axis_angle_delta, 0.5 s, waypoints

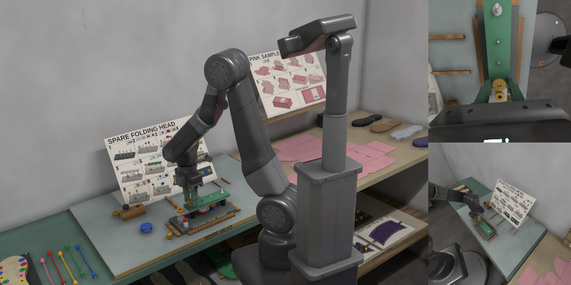R 403 173 911, 0 0 -100, -97 -25 0, 38. Base. Camera -876 551 1699, 86 -33 -39, -38 -92 -7

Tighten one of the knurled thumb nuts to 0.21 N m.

position: 0.0 0.0 0.0; rotation: 0.00 0.00 1.00 62.8
base: 0.0 0.0 0.0
